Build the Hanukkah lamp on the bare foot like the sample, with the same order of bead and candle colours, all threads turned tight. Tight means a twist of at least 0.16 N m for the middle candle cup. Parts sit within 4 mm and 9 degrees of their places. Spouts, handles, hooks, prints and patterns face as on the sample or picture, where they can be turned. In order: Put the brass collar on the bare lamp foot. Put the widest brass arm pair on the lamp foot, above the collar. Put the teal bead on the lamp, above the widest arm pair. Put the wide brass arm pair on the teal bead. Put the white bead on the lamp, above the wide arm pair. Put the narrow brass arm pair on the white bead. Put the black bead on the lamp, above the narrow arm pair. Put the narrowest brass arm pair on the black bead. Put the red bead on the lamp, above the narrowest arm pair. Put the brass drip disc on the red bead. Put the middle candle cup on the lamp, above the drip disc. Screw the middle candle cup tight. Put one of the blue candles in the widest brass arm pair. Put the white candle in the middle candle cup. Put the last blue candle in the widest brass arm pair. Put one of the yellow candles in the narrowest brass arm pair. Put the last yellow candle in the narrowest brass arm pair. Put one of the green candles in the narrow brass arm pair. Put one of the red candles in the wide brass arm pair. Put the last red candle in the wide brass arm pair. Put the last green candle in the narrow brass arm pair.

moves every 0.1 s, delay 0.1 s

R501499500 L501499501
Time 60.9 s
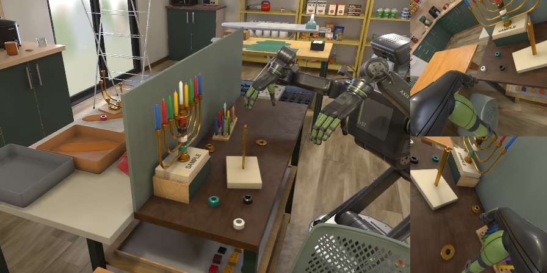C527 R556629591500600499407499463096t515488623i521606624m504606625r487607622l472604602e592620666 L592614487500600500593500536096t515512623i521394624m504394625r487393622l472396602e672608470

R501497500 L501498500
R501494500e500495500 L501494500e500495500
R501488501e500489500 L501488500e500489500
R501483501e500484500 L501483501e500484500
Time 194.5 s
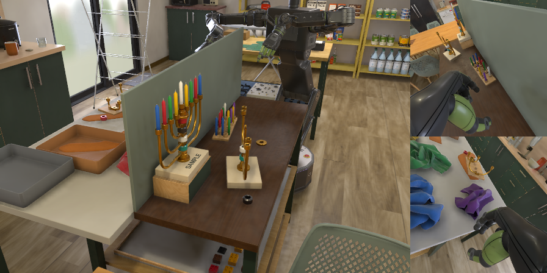C527 R488638774504600492409500459037t515521624i524573625m507573626r490541566l478539559e501584865 L568608699465593513535500594037t515489624i515417625m506456574r490460566l478461560e671558711

B527444558
B526446556
B525448553
B524450551
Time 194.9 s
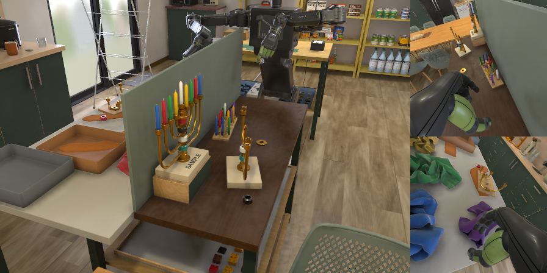C527 R473638754505600493417500444037t515521624i524573625m507573626r490541566l478539559e471584846 L565608694463593507519500598037t515489624i515417625m506456574r490460566l478461560e664558724

B522454548
B520457544
B519460541
B517463538
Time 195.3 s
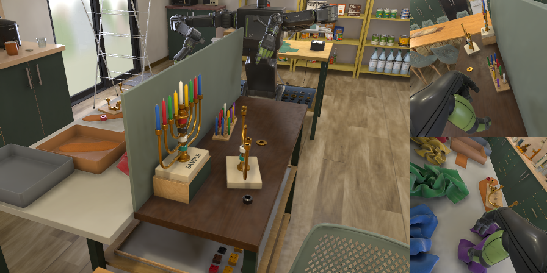C527 R464638739506600494424501435037t515521624i524573625m507573626r490541566l478539559e453584832 L563608690463593503507500600037t515489624i515417625m506456574r490460566l478461560e659558731

B515466535
B513470530
B512474527
B510477523
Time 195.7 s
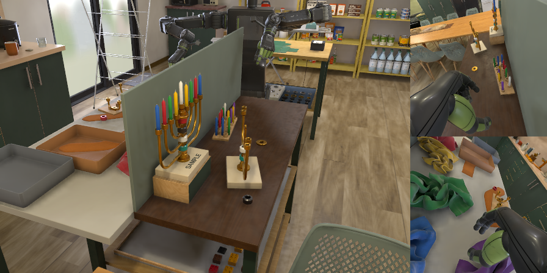C527 R459638725507600494431500427037t515521624i524573625m507573626r490541566l478539559e438584816 L562608686463593499497500600037t515489624i515418625m506456574r490460566l478461560e653558737

B508481519
B507485515
B505489511
B503493507
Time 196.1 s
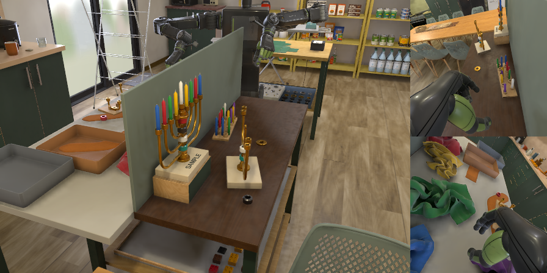C527 R456638717507600495436500423037t515521624i524573625m507573626r490541566l478539559e429584805 L561608684463593497491500600037t515489624i515417625m506456574r490460566l478461560e649558741

hold
hold
hold
R488499500t500501500i500499500m500499500
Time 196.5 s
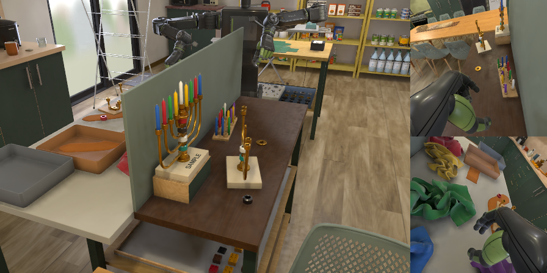C527 R456637717507600495436500423037t515521624i524573625m507573626r490541566l478539559e428584804 L561608684463593496491500600037t515489624i515417625m506456574r490460566l478461560e648558741

R472500499500499500500
R457497498500498500500
R449494498500498500500
R446495498499498500500
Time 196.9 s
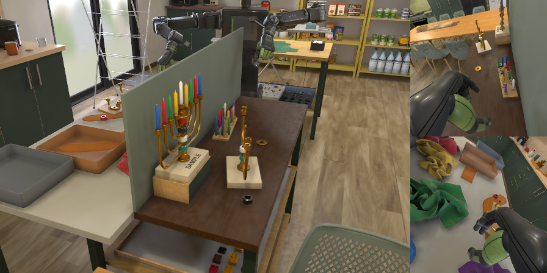C527 R439637716507600495438501422035t515522624i524572625m507572626r490541566l478539559e427583811 L561608684463593496491500600037t515489624i515418625m506456574r490460566l478461560e648558741

R446499498499498500500
R447506498500498500500
R449513497500498500500
R451521497499498501500
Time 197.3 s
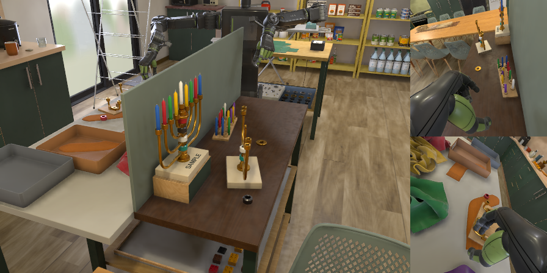C527 R416640715508600495440501420035t515522624i524572625m507572626r490541566l478539559e426584813 L561608684463593496491500600037t515489624i515417625m506456574r490460566l478461560e648558741

R454527498499498501500
R457532499500498501500
R462533499500498501500
R476531499
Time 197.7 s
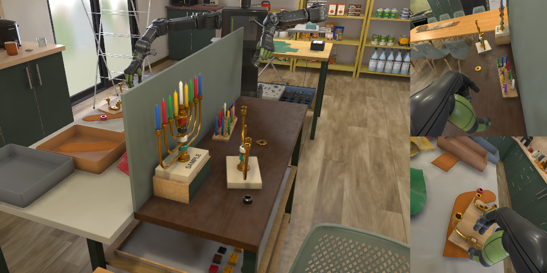C527 R396653714507600495443500418035t515522624i524572625m507572626r490541566l478539559e428588808 L561608684463593496491500600037t515489624i515417625m506456574r490460566l478461560e648558741

R491526500
R500514500
R502504501
R502499501
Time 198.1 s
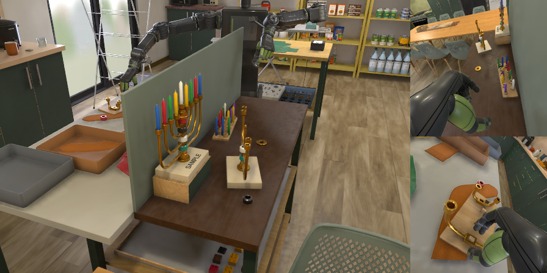C527 R393660713507600495443500418035t515522624i524572625m507572626r490541566l478539560e429591805 L561608684463593496491500600037t515489624i515417625m506456574r490460566l478461560e648558741

hold
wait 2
R502498500
R503498499
hold
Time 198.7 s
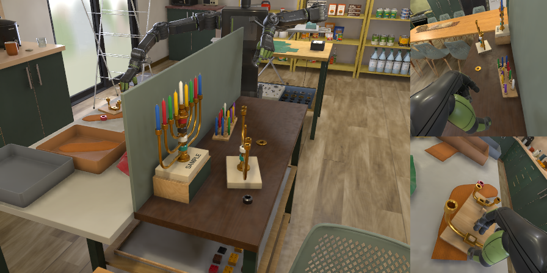C527 R393661713507600495443500418035t515522624i524572625m507572626r490541566l478539560e429591805 L561608684463593496491500600037t515489624i515418625m506456574r490460566l478461560e648558741

hold
R501498501
hold
R499502500
R496508499499499500500
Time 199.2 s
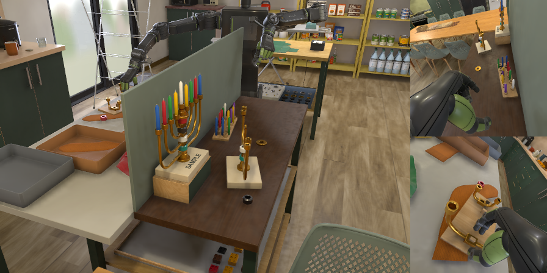C527 R394661713507600495443500418035t515522624i524572625m507572626r490541566l478539559e429591805 L561608684463593496491500600037t515489624i515417625m506456574r490460566l478461560e648558741

R496514498e505506488
R498516499
R501511500500500500500
R501505502
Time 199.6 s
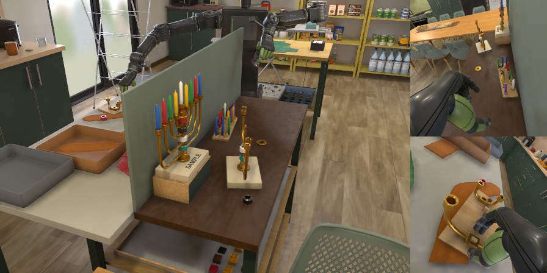C527 R392667712507600495444500417035t515522624i524572625m507572626r490541566l478539560e431594801 L561608684463593496491500600037t515489624i515417625m506456574r490460566l478461560e648558741

hold
hold
hold
hold
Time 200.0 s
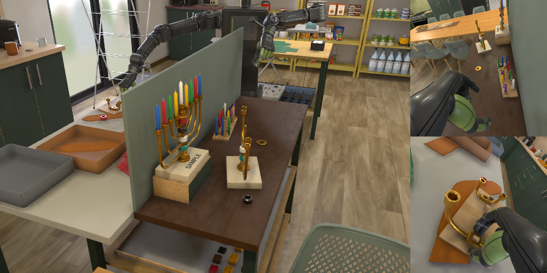C527 R392668712507600495444500417035t515522624i524572625m507571625r490541566l478539559e431594801 L561608684463593496491500600037t515489624i515417625m506456574r490460566l478461560e648558741

Rt500505500i500495500m500495500
hold
Rt500505500i500495500m500494500
Rt500504500i500495500m500494500
Rt500504500i500495500m500494500
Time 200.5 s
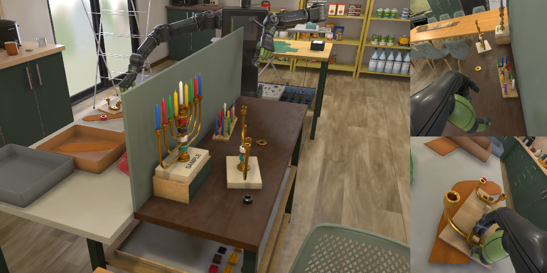C527 R392668712507600495444499417025t515527624i524566625m507568626r490541566l478539560e431594801 L561608684463593496491500600037t515489624i515417625m506456574r490460566l478461560e648558741

Rt500504500i500495500m499494499
Rt500499500i500495500m499493499
Ri499500500m500494500
R502499501t500508498i499497499m500497499
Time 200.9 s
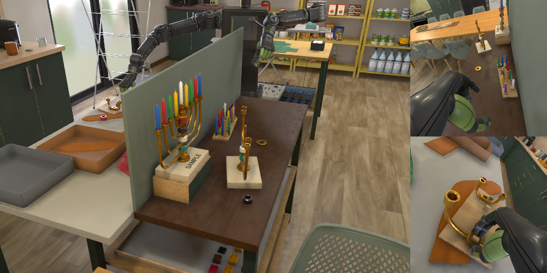C527 R392668712507600495443500418019t515528625i524561626m506562626r490541566l478539559e431594801 L561608684463593496491500600037t515489624i515417625m506456574r490460566l478461560e648558741

Rt502523493i498491497m500493496r500500498l500500498
Rt503534487i498485494m499487493r500500497l501500497
Rt504534485i497482493m499485492
Rm499484492r500500497l501501497
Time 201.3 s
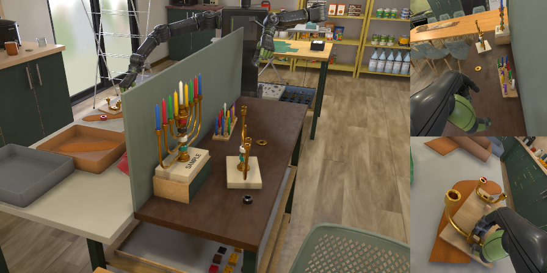C527 R392668712507600495444500417015t515531624i524561625m506561625r490541563l479539557e431594801 L561608684463593496491500600037t515489624i515417625m506456574r490460566l478461560e648558741

Rt504533485i497482493r500500497
Rl500500498
Rr499500497l500500498
hold
Rr500501497l500501498
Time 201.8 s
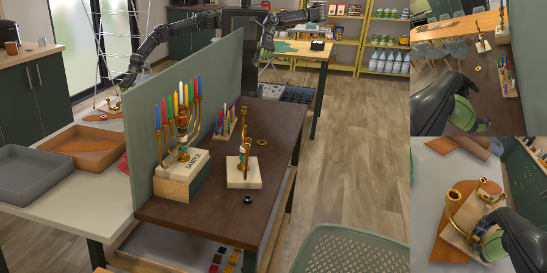C527 R392668712507600495443500417015t515532624i522561625m507561625r490541560l479540554e431594801 L561608684463593496491500600037t515489624i515417625m506456574r490460566l478461560e648558741

hold
R501497501
R501491501r500501499l500501499
R502482501
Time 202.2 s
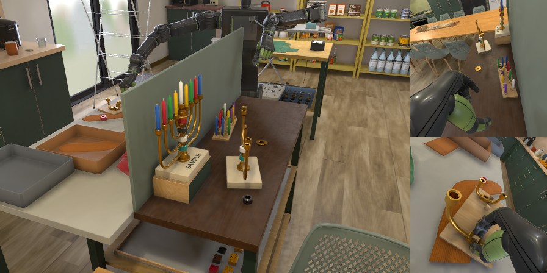C527 R392668712507600495444500417015t515532624i522561625m507561625r490541557l479541552e431594801 L561608684463593496491500600037t515489624i515417625m506456574r490460566l478461560e648558741

R504475501
R509471503r499501499
R521469505
R533467507500501500500
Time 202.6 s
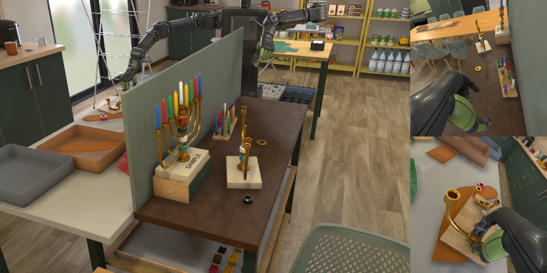C527 R396656713507600495444500417015t515532624i522561625m507561625r490543556l478542551e428588807 L561608684463593496491500600037t515489624i515417625m506456574r490460566l478461560e648558741

R541468508
R543469509500501500500
R544470509500501500500
R544471509500501499500
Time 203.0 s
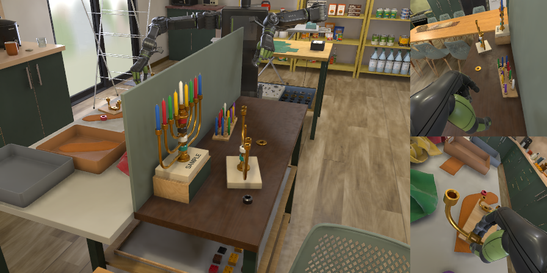C527 R411645716507600494442499418015t515532624i522561625m507561625r490543556l478542551e426584814 L561608684463593496491500600037t515489624i515417625m506456574r490460566l478461560e648558741

R545471509500501499500
R544471509
R545470509500501500500
R544471509
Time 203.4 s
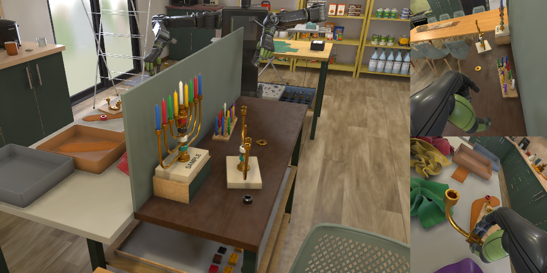C527 R432631720507600494441499420015t515532624i522561625m507561625r490543556l478542551e425581818 L561608684463593496491500600037t515489624i515417625m506456574r490460566l478461560e648558741

R545471508
R545471508501501499500
R544471509
R544471509e503491482 Le499500500
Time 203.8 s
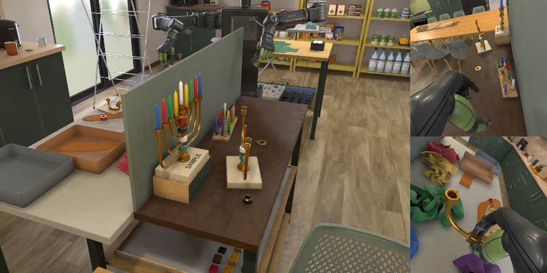C527 R449621723507600494439499421015t515532624i522561625m507561625r490543556l478542551e426580816 L561608684463593496491500600037t515489624i515417625m506456574r490460566l478461560e648558741

R544472509500500500500
R542474508500501500500
R535479507
R525485505
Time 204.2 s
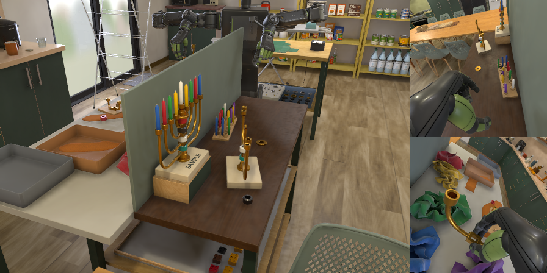C527 R467610726507600493439499421015t515532624i522561625m507561625r490543556l478542551e427576807 L561608684463593496491500600037t515489624i515417625m506456574r490460566l478461560e648558741

R513492503
hold
hold
hold
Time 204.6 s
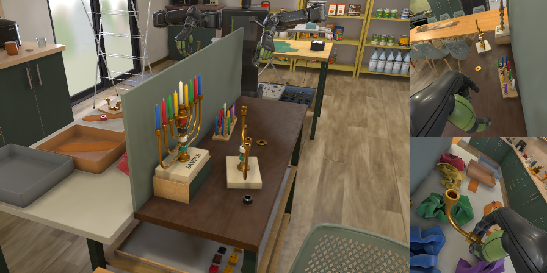C527 R471608727507600494439499421015t515532624i522561625m507561625r490543556l478542551e429575803 L561608684463593496491500600037t515489624i515417625m506456574r490460566l478461560e648558741

hold
hold
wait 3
B500501499
B497505495
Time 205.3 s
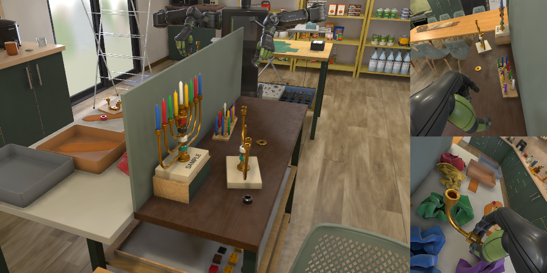C527 R471608727507600494439500421015t515532624i522561625m507561625r490543556l478542551e429575803 L561608684463593496491500600037t515489624i515418625m506456574r490460566l478461560e648558741

B494512488
B490520481
B487527476
R505497502t503532485 B484533470
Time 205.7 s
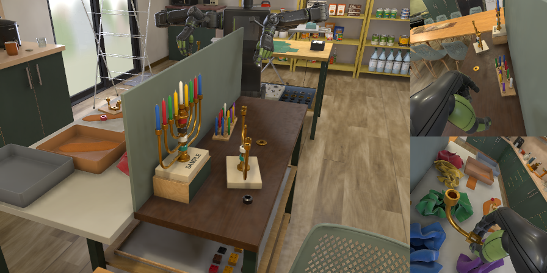C527 R474608734507600493435500424015t515532624i522561625m507561625r490543556l478542551e436575812 L562608687463593498496500600037t515489624i515417625m506456574r490460566l478461560e652558739

B482538464
B480544459
B478549455
B477553451
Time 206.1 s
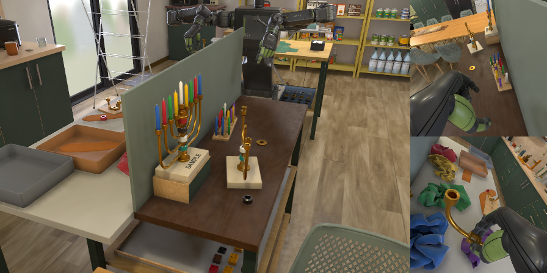C527 R482608748506600493427500431015t515532624i522561625m507561625r490543556l478542551e449575826 L564608692463593502506500600037t515489624i515418625m506456574r490460566l478461560e658558735

B475557447
B474560444
B472563442
B471565440
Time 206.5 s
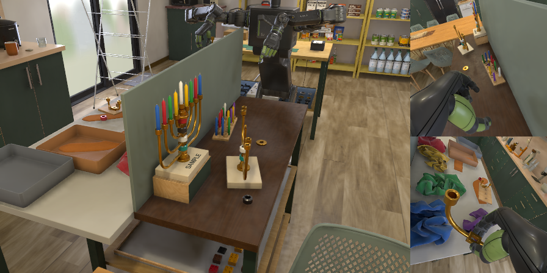C527 R497608768505600492417500444014t515532624i522561625m507561625r490543556l478542551e476575849 L569608699463593508522500598037t515489624i515417625m506456574r490460566l478461560e668558727

B471566439
B472566438
B471567438
B471565440
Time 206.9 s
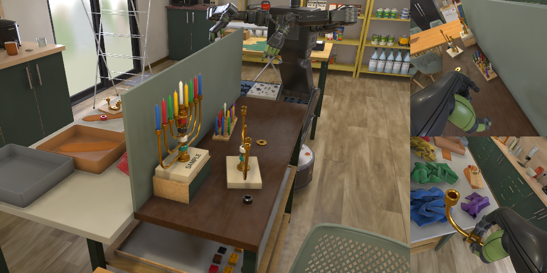C527 R518608787503600491408500460014t515532624i522561625m507561625r490543556l478542551e512575871 L576608706466593515540500592037t515489624i515417625m506456574r490460566l478461560e678558715

B473562443
B474560444
B475557447
B476553450
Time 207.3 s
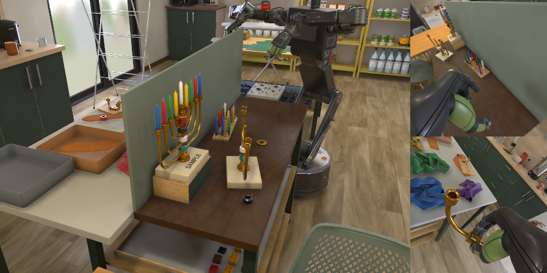C527 R540608801502600491403500477014t515532624i522561625m507561625r490543556l478542551e549575885 L583608711469593521555500584037t515489624i515417625m506456574r490460566l478461560e685558702

B478548455
B480543460
B483538465
B485533470
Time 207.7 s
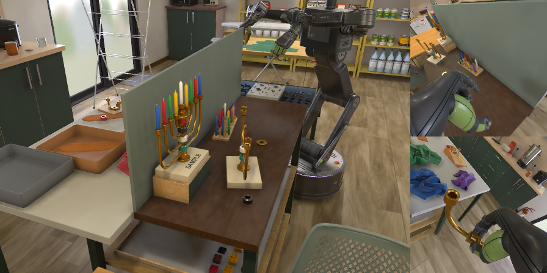C527 R559607809500600490401499490014t515532624i522561625m507561625r490543556l478542551e580575891 L590608714471593525566500576037t515489624i515417625m506456574r490460566l478461560e690558692

B487526475
B490519481
B494513488
B497507494
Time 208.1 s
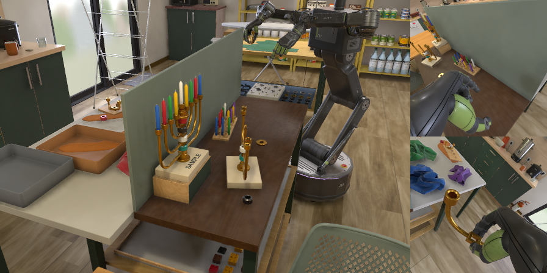C527 R569607812500600491400499497014t515532624i522561625m507561625r490543556l478542551e600575893 L593608715473593527571500571037t515489624i515418625m506456574r490460566l478461560e692558685

hold
hold
hold
hold
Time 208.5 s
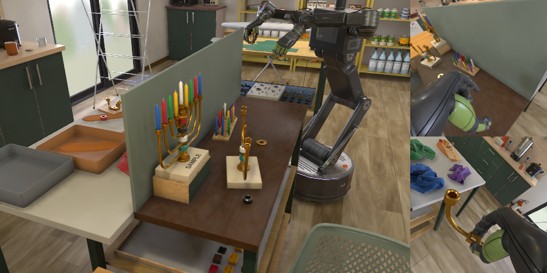C527 R569608812500600490400500497014t515532624i522561625m507561625r490543556l478542551e600575893 L593608715474593527571500570037t515489624i515417625m506456574r490460566l478461560e692558684

hold
hold
hold
hold
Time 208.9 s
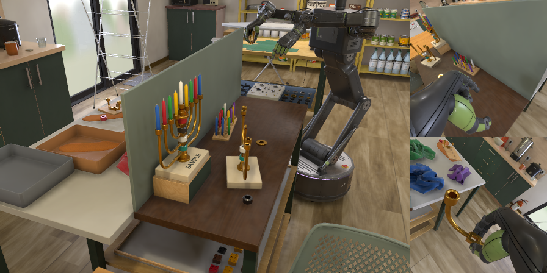C527 R569608812500600490400500497014t515532624i522561625m507561625r490543556l478542551e600575893 L593608715473593527571500570037t515489624i515417625m506456574r490460566l478461560e692557684

hold
hold
B500503500
B502510500
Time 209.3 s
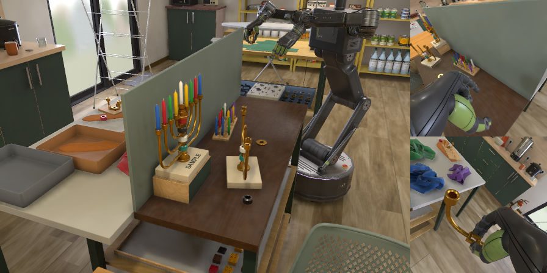C527 R569608812500600490400500497014t515532624i522561625m507561625r490543556l478542551e600575893 L593608715474593526571500570037t515489624i515417625m506456574r490460566l478461560e692558684

B503519499
B505527498
B506535498
Rt502532486i499482493m498483492 B508543498
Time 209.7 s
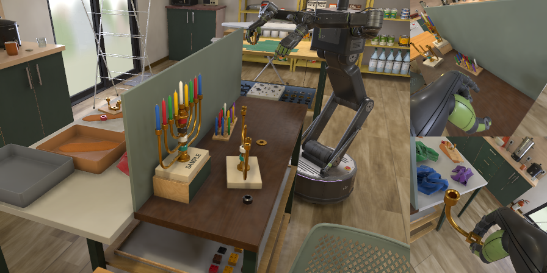C527 R573608802500600490400500498014t515532624i522561625m507561625r490543556l478542551e604575882 L597608705474593527571500570037t515489624i515418625m506456574r490460566l478461560e696558673

B509550497
B509555497
Rt504532486i497485494 B510560497
B511563497
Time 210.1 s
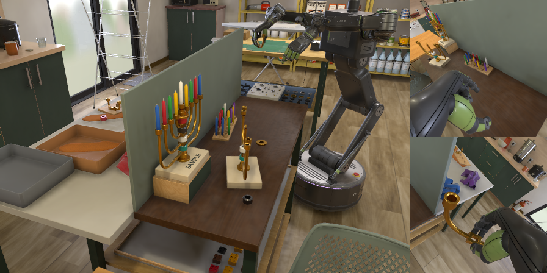C527 R580608784500600490400500498014t514532624i525561625m506562625r490543556l478542551e611575867 L603608687474593527572500570037t515489624i515417625m506456574r490460566l478461560e701558658

B511565497
B511566497
B511565496
B511563496
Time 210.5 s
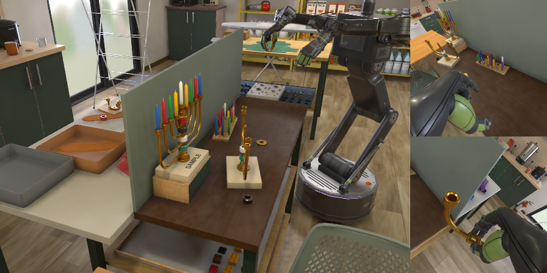C527 R590608758500600491400500499014t514532624i524561625m506562625r490543556l478542551e621575841 L612608660474593527573500569037t515489624i515417625m506456574r490460566l478461560e709558631

B511561497
B510557497
B509552497
B508547498
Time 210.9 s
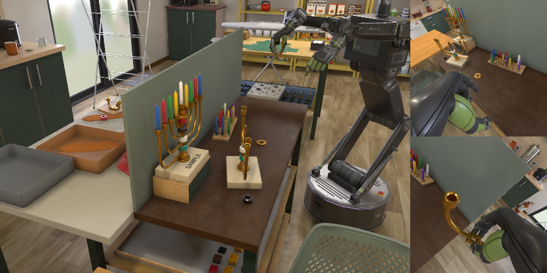C527 R599608732500600491400500501014t514532624i524561625m506562625r490543556l478542551e633575812 L620608634474593528573500568037t515489624i515417625m506456574r490460566l478461560e717558600

B507539498
Rt506532486i497484494 B505532498
B504523499
B503514500
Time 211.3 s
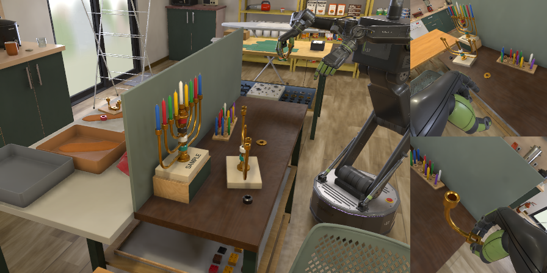C527 R604607718499600491400499501015t515532624i524561625m506561625r490543556l478542551e638575799 L624608620474593528574500568037t515489624i515417625m506456574r490460566l478461560e721557587

B501506500
hold
hold
hold
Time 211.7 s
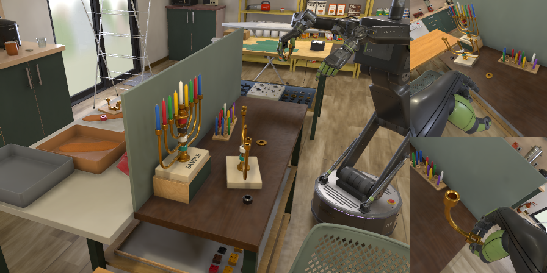C527 R604608718500600490400500501015t515532624i524561625m506561625r490543556l478542551e639575797 L624608620475593528574500568037t515489624i515417625m506456574r490460566l478461560e722557585

hold
hold
hold
hold
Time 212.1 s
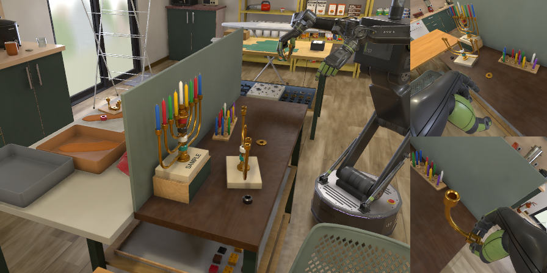C527 R604608717499600490400500501015t515532624i524561625m506561625r490543556l478542551e638575797 L624608620475593528574500568037t515489624i515417625m506456574r490460566l478461560e722558585

hold
hold
B503502500
B509506500
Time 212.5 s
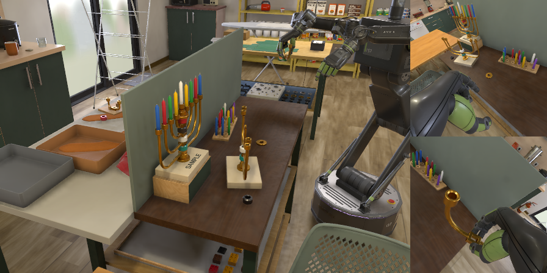C527 R604608717499600490400500501015t515532624i524561625m506561625r490543556l478542551e638575797 L624608620474593527574500568037t515489624i515418625m506456574r490460566l478461560e722558585

B516511500
B523516500
B529520501
B534524501
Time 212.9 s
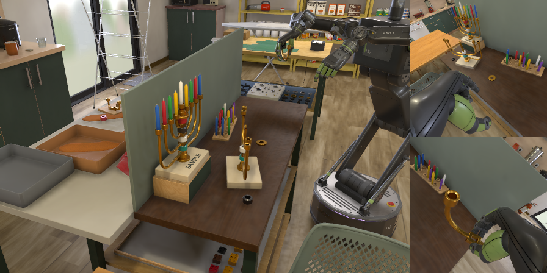C527 R599608707499600490400499501015t515532624i524561625m506561625r490543556l478542551e632575786 L619608609474593527574500568037t515489624i515418625m506456574r490460566l478461560e717558575

B539527500
Ri497483493 B544530500
B548533500
B552535501
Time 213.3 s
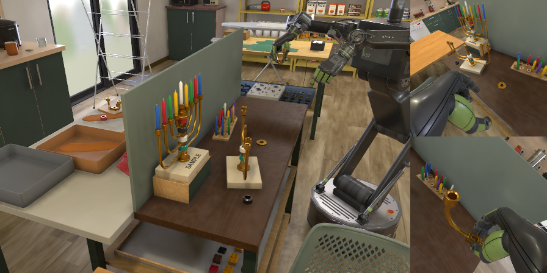C527 R590608690499600490400500501015t515531624i525561625m506561625r490543556l478542551e625575772 L610608592474593527574500568037t515489624i515417625m506456574r490460566l478461560e709558560

B554537501
B557539501
B558540500
B558540500
